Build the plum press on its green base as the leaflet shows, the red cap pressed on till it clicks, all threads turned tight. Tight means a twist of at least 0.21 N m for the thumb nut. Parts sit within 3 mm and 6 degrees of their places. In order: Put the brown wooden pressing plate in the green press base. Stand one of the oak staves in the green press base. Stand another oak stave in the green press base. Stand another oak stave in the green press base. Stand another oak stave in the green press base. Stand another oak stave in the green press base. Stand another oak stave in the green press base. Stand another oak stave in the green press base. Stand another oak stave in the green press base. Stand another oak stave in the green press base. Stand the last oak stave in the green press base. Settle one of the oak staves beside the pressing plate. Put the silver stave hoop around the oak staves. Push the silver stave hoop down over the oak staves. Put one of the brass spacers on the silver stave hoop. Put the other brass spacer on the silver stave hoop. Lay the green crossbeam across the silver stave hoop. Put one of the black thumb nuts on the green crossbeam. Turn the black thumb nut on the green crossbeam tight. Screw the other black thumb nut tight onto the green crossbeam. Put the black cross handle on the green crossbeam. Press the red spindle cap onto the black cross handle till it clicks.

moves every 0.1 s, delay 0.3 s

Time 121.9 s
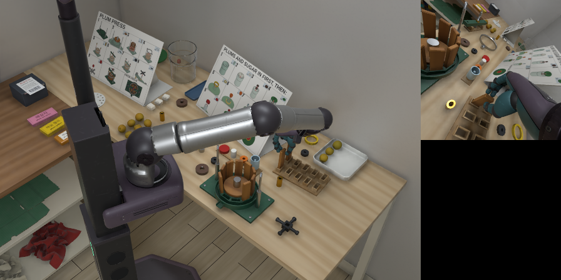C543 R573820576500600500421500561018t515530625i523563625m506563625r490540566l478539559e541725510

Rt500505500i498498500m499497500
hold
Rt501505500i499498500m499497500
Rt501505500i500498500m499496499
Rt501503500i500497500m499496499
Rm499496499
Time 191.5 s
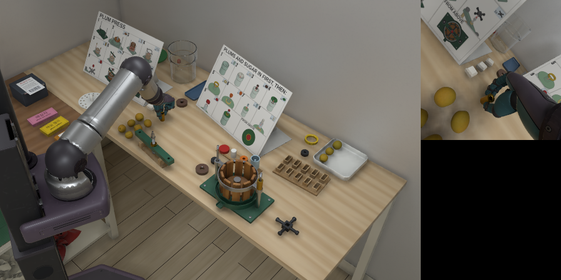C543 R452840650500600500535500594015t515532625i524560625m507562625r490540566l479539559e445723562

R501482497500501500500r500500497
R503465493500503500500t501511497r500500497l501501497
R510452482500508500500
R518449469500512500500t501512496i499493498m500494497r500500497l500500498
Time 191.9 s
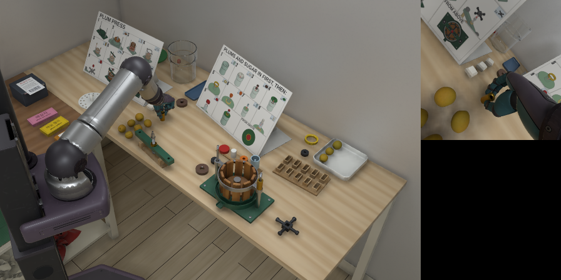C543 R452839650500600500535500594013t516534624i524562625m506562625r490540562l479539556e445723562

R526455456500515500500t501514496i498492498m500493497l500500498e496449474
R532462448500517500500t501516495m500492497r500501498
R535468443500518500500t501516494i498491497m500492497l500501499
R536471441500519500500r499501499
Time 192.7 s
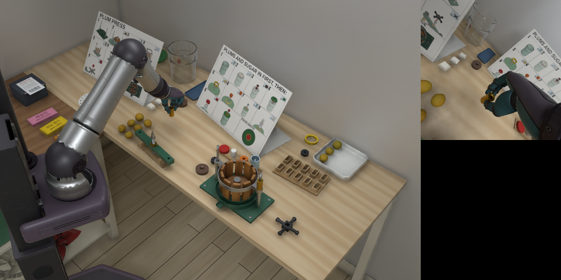C543 R467816628500600501559499581012t515534624i523561625m506561625r490541557l479540552e444695545

R536474440500519500500
R537474440500519500500r500502499l500501500
R537474440499519500500
R537473440499519500500
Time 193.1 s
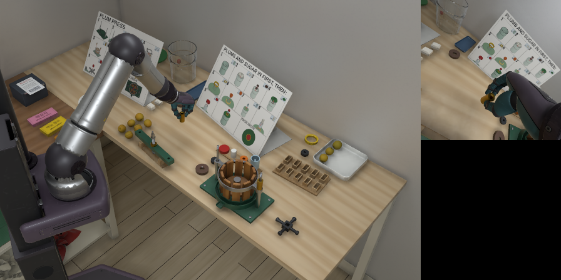C543 R479808610500600500574499567012t515534624i523561625m506561625r490542556l478541551e444686535

R537473440499519500500
R537473441500519500500
R537474441500519500500
R536474441500519500500
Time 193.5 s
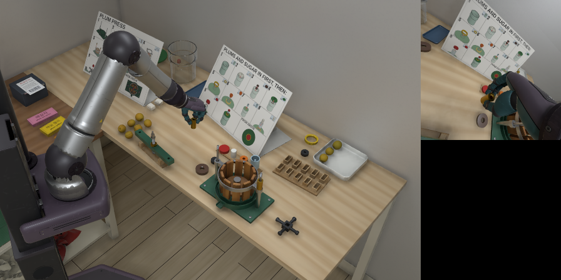C543 R491800591500600500587500550012t515534624i523561625m506561625r490543556l478542551e443678524

R536474441500519500500
R534476444500518500500
R525488458500514500500
R514502475e502501499
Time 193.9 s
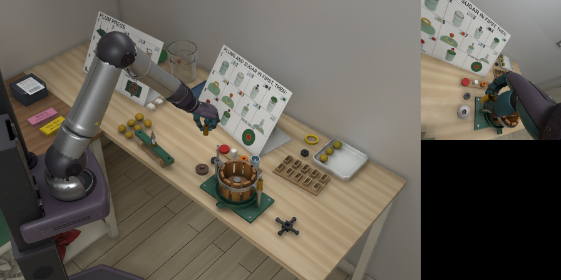C543 R503792573500600500595500531012t515534624i523561625m506561625r490543556l478542551e441673514

R506508489e503503506
Re502503506
hold
hold
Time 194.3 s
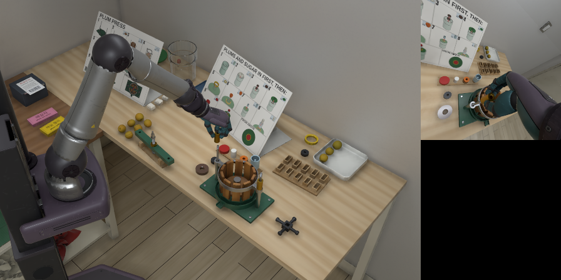C543 R510788561500600500598500518012t515534624i523561625m506561625r490543556l478542551e441672510

R499499499
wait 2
R498502500502500498500t500516495
R497505500503500497500
R496509500503500497500
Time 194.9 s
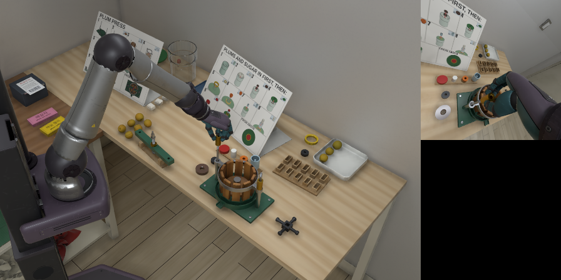C543 R511790561500600500599500517012t515534624i523561625m506561625r490543556l478542551e441673511

R497512500
R498515500
R499516499
R499512499
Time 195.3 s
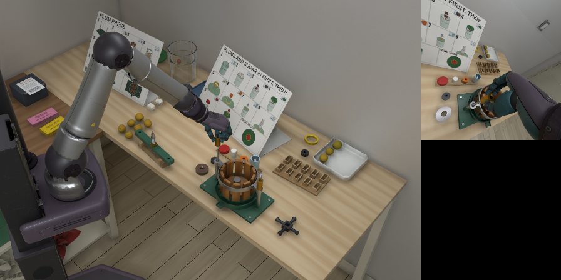C543 R510792561503600503599497517012t514534624i523560625m506561625r490543556l478542551e441673514

hold
hold
hold
hold
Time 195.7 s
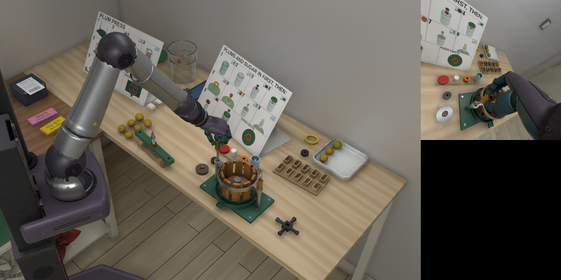C543 R510796561503600503599496517012t514534624i523560625m506561625r490543556l478542551e442675517

R499509499t502516495m500492496
R499518499
R499529499
R499533499
R499532499
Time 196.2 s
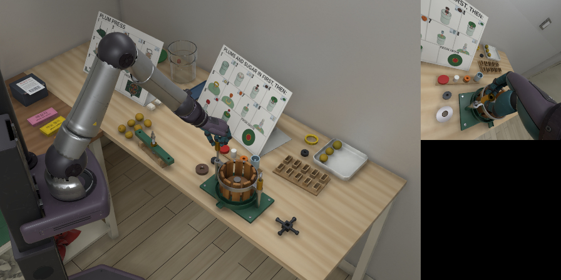C543 R510798561503600503599496517012t514534624i523561625m506561625r490543556l478542551e444676518

R498528499
R498519499
hold
hold
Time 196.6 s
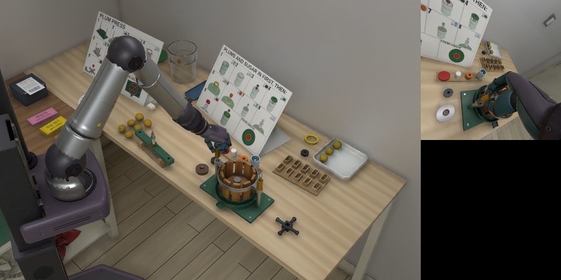C543 R510808561503600503599496517012t514534624i523561625m506562625r490543556l478542551e450682521

hold
Rt503515495i498490496m500491496
hold
Rt502511497i499493498m500493498
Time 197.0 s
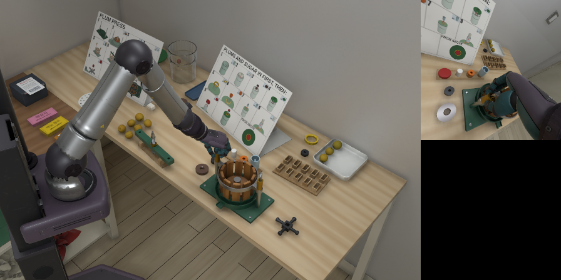C543 R510811561503600503599496517012t514535624i523561625m506562625r490543556l478542551e452683521

Rt500504499i500497499m500498499
Rt500499500i500501500m500501500
Rt500497500i500503500m500503500
Rt500495500i500505500m500505500
Rt500483500i500515500m500516500r500498504l501498502
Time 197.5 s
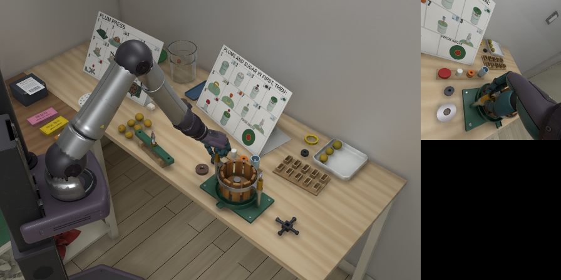C543 R510811561503600503599496517014t515534624i524562625m506563625r490543556l478542551e452683521

Rt500485500i500514500m500517499r500499503l500499503
Rt500489500i500509500m500509500r500498507l501498506
Ri500501500m500499500r500499504l500499504
hold
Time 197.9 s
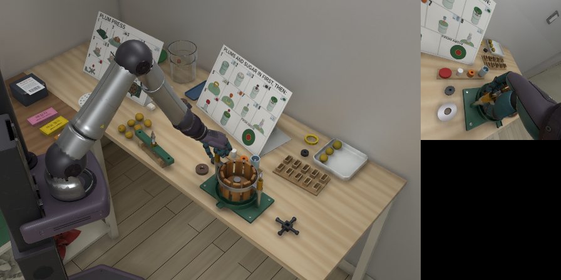C543 R510812561503600503599496517034t515524625i524572625m506573625r490542558l479541552e452684522

R500497499r500500502l500500502
R500486499
R500472499r500500502
R500462499r500500502l500500501
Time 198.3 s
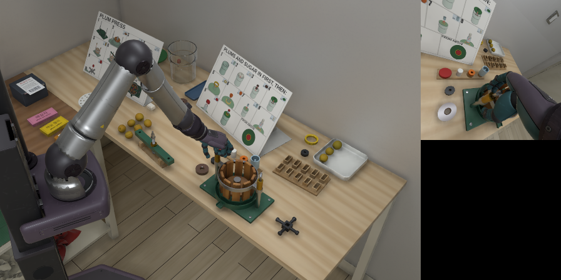C543 R510811561503600503599496517045t514517624i524576625m506577625r490541562l478539557e452684522

R498457500501499500500l500500501
R489458504501497500500r500499501
R478463511500494500500r500499501
R463477520499491501500
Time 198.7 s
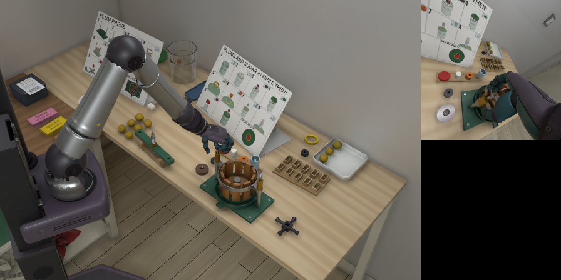C543 R510802562503600503599496517045t515517624i524576625m506576625r490541565l478540559e445678520

R451492527499488501500
R443505531499486501500
R440510533499485501500
R439513534499485501500
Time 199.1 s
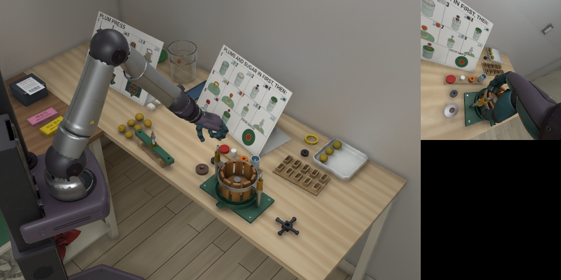C543 R501793567503600503597497525045t515517624i524576625m506576625r490540566l478540559e436672517

R439514534499485501500
R439514534499485501500
R439514533499485501500
R439513534500485501500
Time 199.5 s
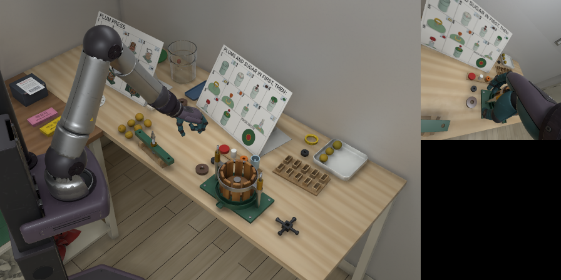C543 R482797578501600502592498540045t515517624i524576625m506576625r490540566l478540559e433672521

R439514533500485501500
R439514534499485501500
R441514532499485501500
R457516523
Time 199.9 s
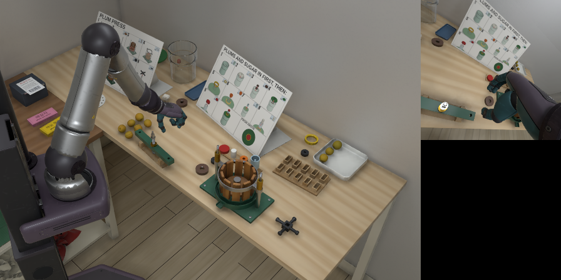C543 R463801588500600501584499554045t515517624i524576625m506576625r490540566l478540559e431674527

R475518512500494500500
R490514504
R496508501
hold
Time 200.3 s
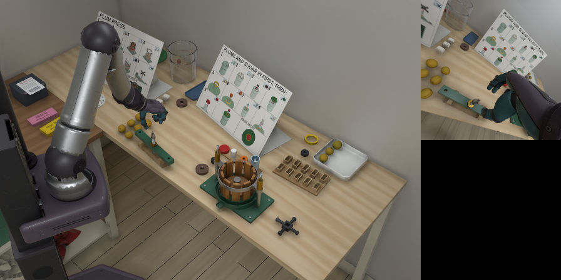C543 R448807597500600500576500564045t515517624i524576625m506576625r490540566l478540559e429677534

hold
hold
hold
R502506499
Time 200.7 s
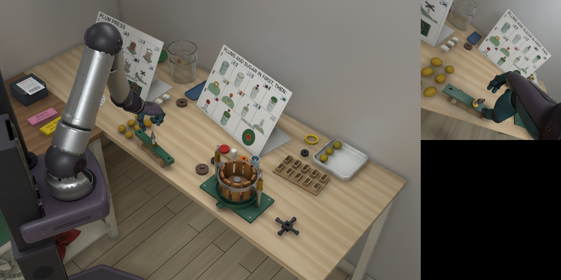C543 R447809597500600500576500565045t515517624i524576625m506576625r490540566l478540559e430679536

R504513499
R504522499
R502530499
R500539499
R499546499
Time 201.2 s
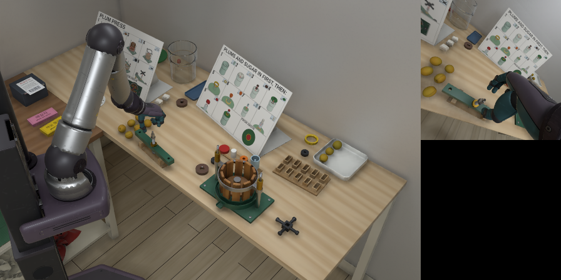C543 R448812597500600500576500565045t515517624i524576625m506576625r490540566l478540559e432681538

R499546499
R500542499
R500532498
R499523498
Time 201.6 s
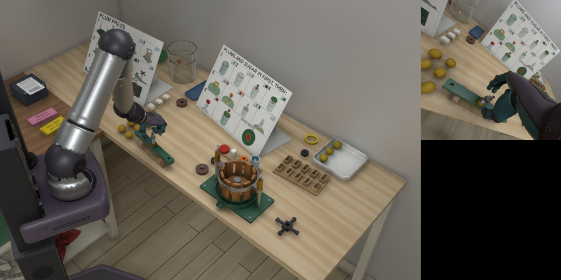C543 R448825598500600500576500565045t515517624i524576625m506576625r490540566l478540559e439692546

R499514499
R499509499
hold
hold
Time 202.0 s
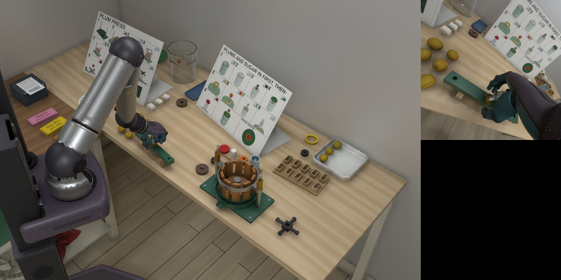C543 R448834597500600500576500565045t515517624i524576625m506576625r490540566l478540559e442700550

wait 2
Rt500505500i500495500m500495500
hold
Rt500505500i500495500m500495500
Rt500505500i500495500m500495500
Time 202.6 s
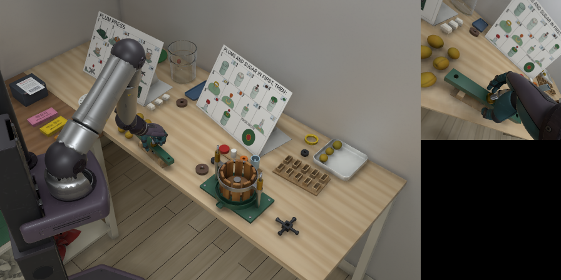C543 R448836597500600500576500565044t515517624i524576625m506576625r490540566l478540559e443701551

Rt500504500i500495500m500495500
Rt500505500i500495500m500495500
Rt500505500i500495500m500495500
Rt500505500i500499500m500499500
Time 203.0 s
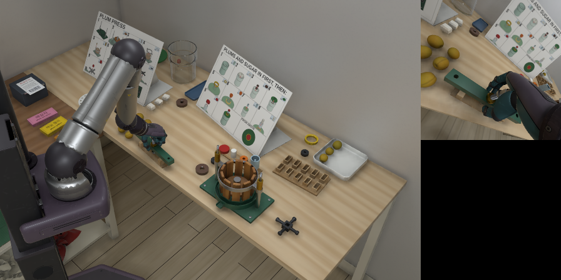C543 R448836597500600500576500565031t515523625i524569625m506569625r490540566l478540559e443701551

Rt501506499i499496499m500497499
Rt502519494i498490497m500491496r500500498l501500498
Rt503531488i498483494m499484493r500500497
Rt504533485i498482493m499483492l501500497
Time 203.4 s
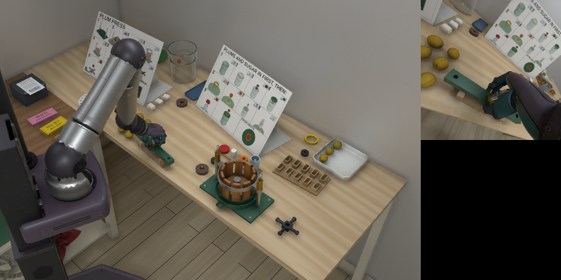C543 R448835597500600500576500565025t515527625i524566626m506567626r490540566l478540559e443701551

Rt504534486i498481494m499482493r500500497
Ri497481494r500500497l500500498
R500491499r500500497l500500498
R499476498r500500497l500500498
R502458497
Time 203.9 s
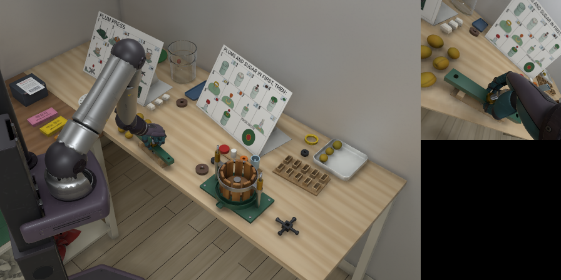C543 R448836597500600500576500565022t515528624i524565625m507565625r490540562l479540556e443701551

R508441494m499483492r500501497l500501498
R516431487500499500500
R526432481500498500500
R535438475r499501499l500501498
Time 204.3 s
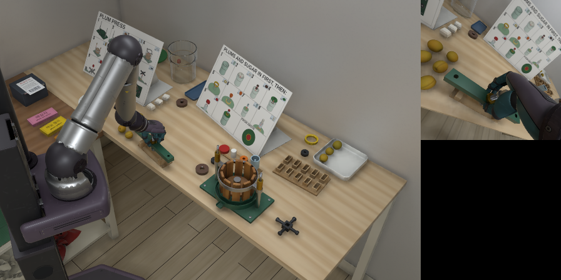C543 R449827597500600500576500565022t515528624i524565626m507565626r491540559l479540553e439692546

R543447469500498500500
R549455465500498500500
R553462463500498500500r500501499
R555468461500498500500
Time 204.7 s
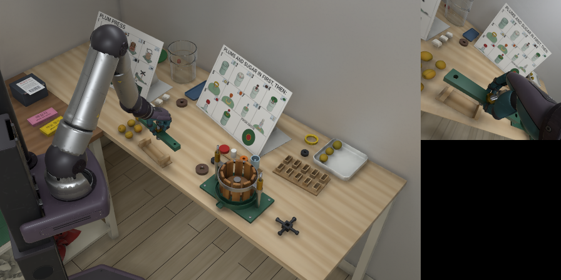C543 R459808591500600500575500566022t515528624i524565626m507565626r490541557l478541551e433677530

R556473460500498500500
R558475458500497500500
R558476458
R559477458500497500500
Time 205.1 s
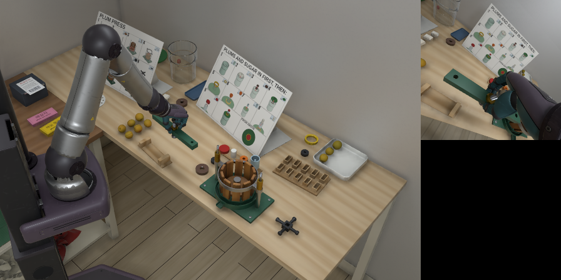C543 R476798580500600500573500568022t515528624i524565626m507565626r490542556l478541551e433671518

R558477458
R559477458500498499500
R559478458501498499500
R559480457501498499500
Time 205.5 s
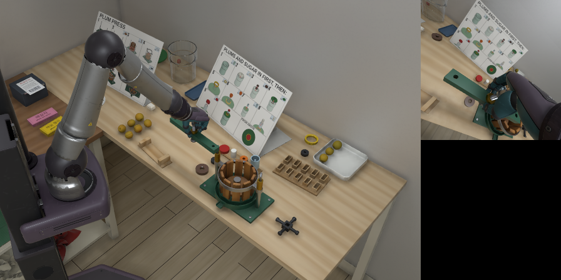C543 R492792569499600500571501570022t515528624i524565626m507565626r490542556l478541551e436670510

R559483457500498500500
R557492459500498500500
R553506462500498500500
R542515469
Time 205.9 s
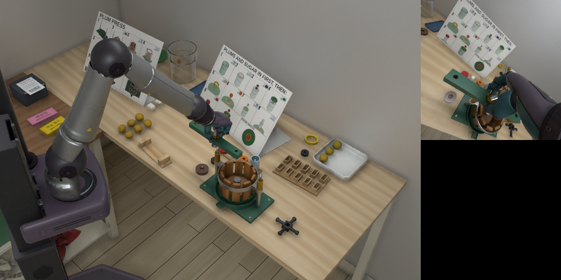C543 R511786556500600500570500572022t515528624i524565626m507565626r490542556l478541551e441671502

R526516480
R512511490
R503507497
R500505499
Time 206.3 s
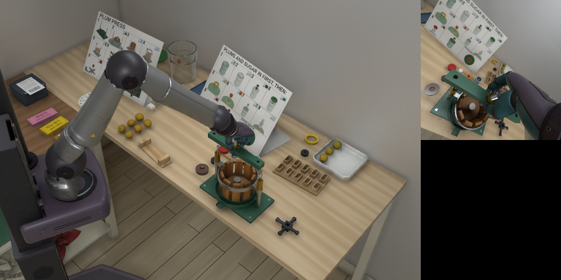C543 R527789545499600500568501573022t515528624i524564626m507565626r490542556l478541551e451676496

R499504500
hold
R499499499
hold
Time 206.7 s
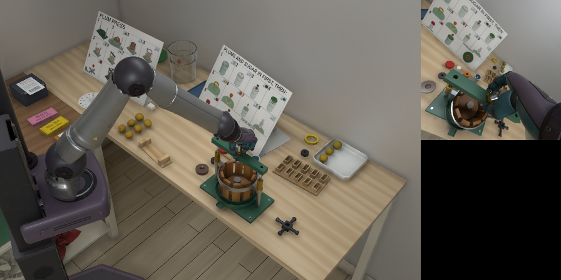C543 R529793544499600500568500573022t515528624i524564626m507565626r490542556l478541551e456679494

hold
hold
R499499501500499499500
R500501502500500498500
R500504502
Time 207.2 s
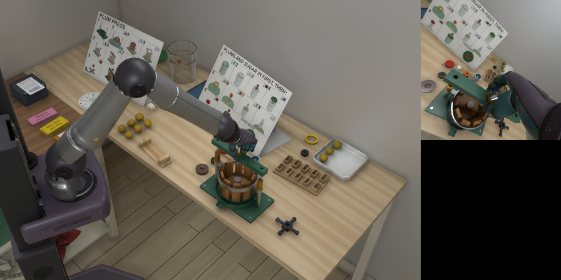C543 R529793544500600500568500573022t515528624i524564626m507565626r490542556l478541551e456679494

R499506502
R499508500500500499500
R499508500
R499508499
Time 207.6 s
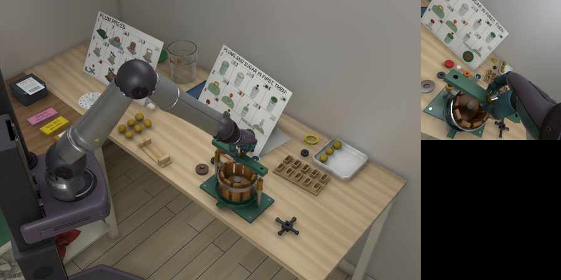C543 R529795545501600500568499573022t515528624i524564626m507565626r490542556l478541551e457680493

R499508499
R499507500
R499506500
R499504499
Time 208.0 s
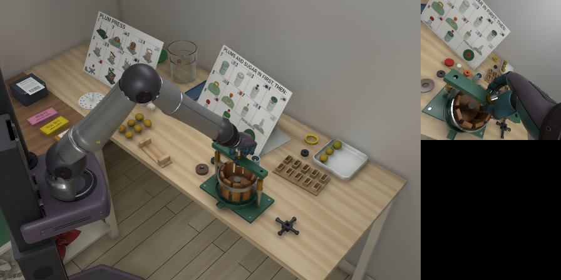C543 R529799545501600500568499573022t515528624i524564626m507565626r490542556l478541551e460683491

hold
hold
hold
hold
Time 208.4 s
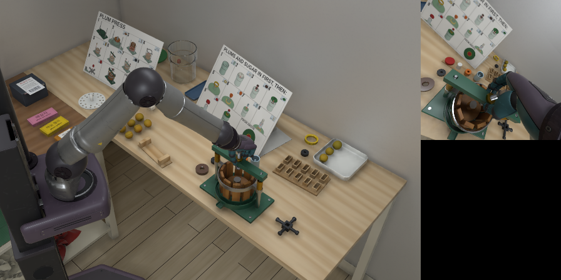C543 R529802545501600500568499573022t515528624i524564626m507565626r490542556l478541551e462684490

R499501499
R499505499
R499507499i498483494m498482491r500501499
R499507500
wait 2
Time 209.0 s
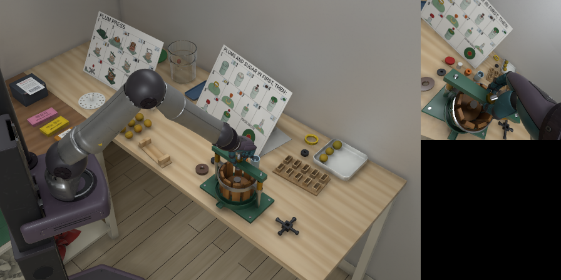C543 R529803545501600500568499573022t515528624i524565626m507565626r490542556l478541551e463686489

R499498499
hold
hold
R499501499t502518494i498491497m500491496
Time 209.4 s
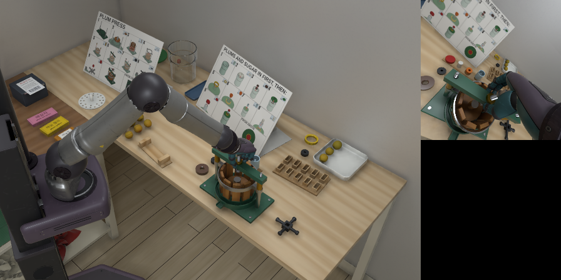C543 R529805545502600500568499573022t515528624i525564626m505565625r490543556l478541551e464687489

Rt500499500i500499500m500499500
Rt500498500i500502500m500502500
Rt500496500i500504500m500504500
Rt500491500i500510500m500510500r500499502l500499501
Rt500488499i500513499m500513499r500498506l500498505
Rt500493500i500509500m500508500r500499504l500499504
Ri499503500r500499503l501498504
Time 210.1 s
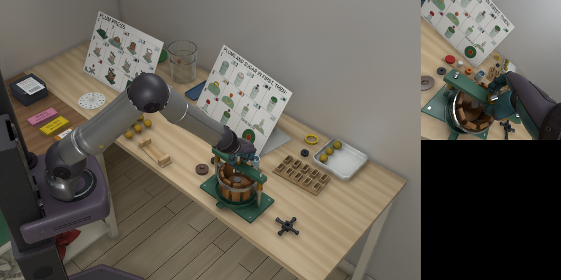C543 R529805545502600500568499573029t515524624i524568626m506568626r490543556l478541551e465687489

Rm501500500r500499505l501499504
Rt500501500
R499492500r500500504l500501503
R499479499l500500502
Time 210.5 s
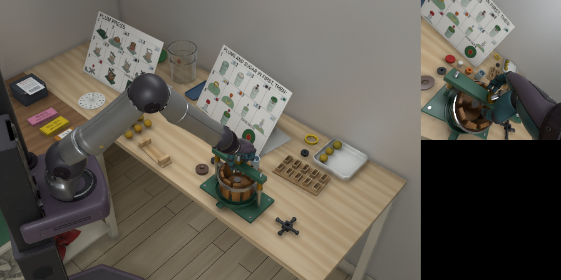C543 R529805545502600500568499573048t515515624i524578626m506578626r490541561l478539555e465687489

R499466499r500500501l500500501
R499458499
R498456500
R499455500
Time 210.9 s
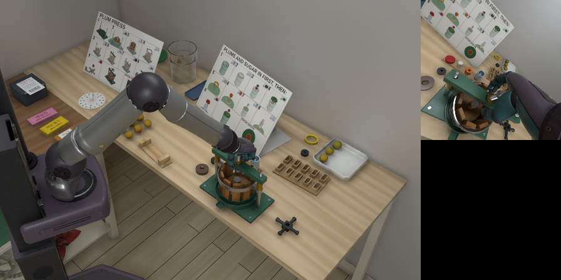C543 R529804545502600500568499573047t515516624i524577626m507578625r490540565l479539559e463686489

R497461503501502499500
R493473510503506497500
R488488518505510494500
R484501526508514492500
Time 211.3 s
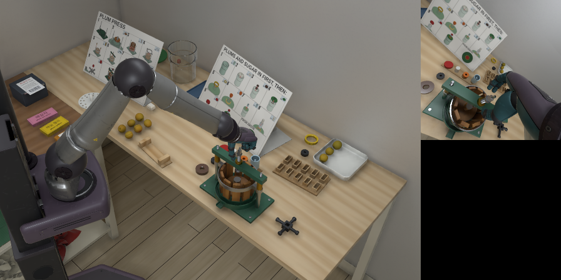C543 R529789545502600500568499573047t515516624i524577626m507578625r490540566l479539559e452677495

R482509530509517491500
R479513533510519492500
R478514537509521494500e529522483
R477515541507522498500
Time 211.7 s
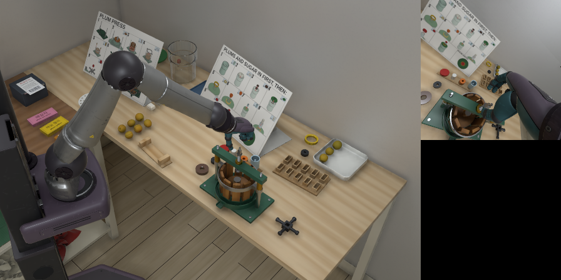C543 R527785550507600505574492567047t515516624i524577626m507578625r490540566l479539559e450675494

R477518542504522502500
R478521542501522506500
R480526540498522508500e515519550
R481532538496522510500
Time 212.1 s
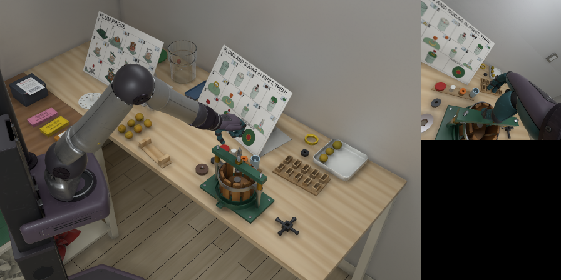C543 R520790563516598512587481545047t515516624i524577626m507578625r490540566l479539559e458681491

R482541534495521510500
R483549531494521510500
R486557527495520508500
R488563521496518506500
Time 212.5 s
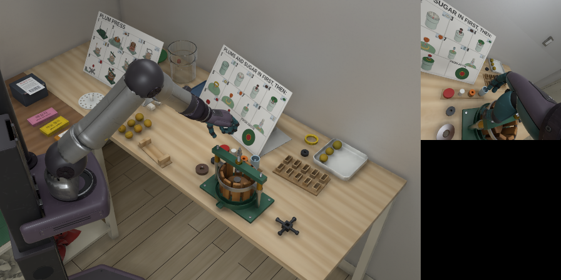C543 R514797575511599509596487526047t515516624i524577626m507578625r490540566l479539559e462685502

R491567515497516504500
R494569509498513502500
R496562505499510501500
R498548502
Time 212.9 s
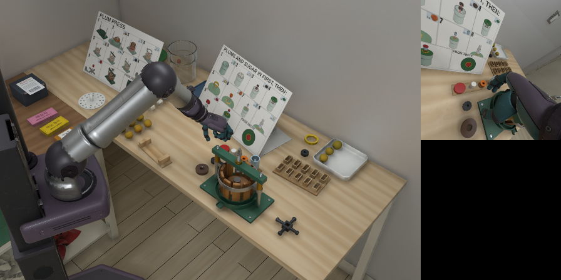C543 R509816584501600502600499503047t515516624i524577626m507578625r490540566l479539559e470703521

R498531500
R499516499
hold
hold
